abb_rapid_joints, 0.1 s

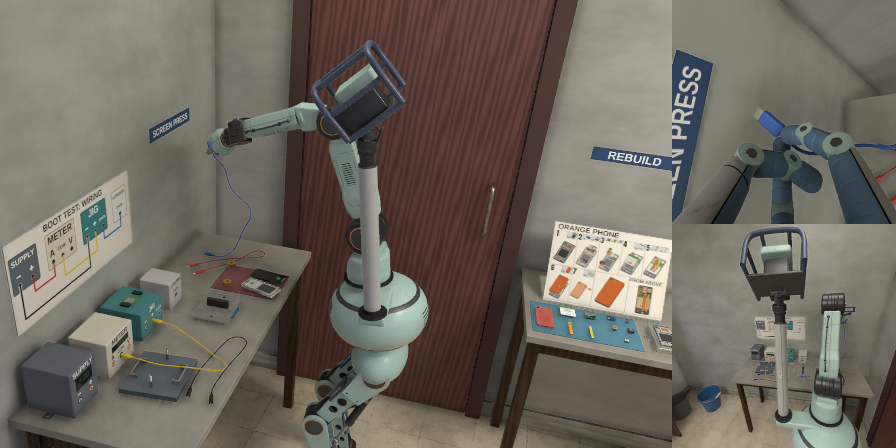R joints 8 7 98 -69 31 -94, 599 -204 1249, 64 -58 -50, -37 33 -87, 9, tips 0 25 108, 6 1 144, -6 1 144. Torso joints 278. Base. Camera -265 1780 2006, 17 -88 -43, -97 -23 8
MoveAbsJ [7.7,7.4,98.0,-69.0,31.3,-94.4], vmax, fine, tool0;
g_MoveTo 9.1;
Set_thumb [0.0,24.7,107.5];
Set_index [6.4,1.4,143.6];
Set_middle [-6.3,0.9,143.7];
Set_torso [277.6];
Set_base [0.0,0.0,0.0];

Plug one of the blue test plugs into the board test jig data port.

MoveAbsJ [1.9,3.5,99.6,-69.6,33.2,-95.1], vmax, fine, tool0;
g_MoveTo 0.0;
Set_thumb [0.0,24.6,108.3];
Set_index [-1.5,0.0,138.9];
Set_middle [1.7,-0.4,139.2];
Set_base [0.1,0.0,0.0];
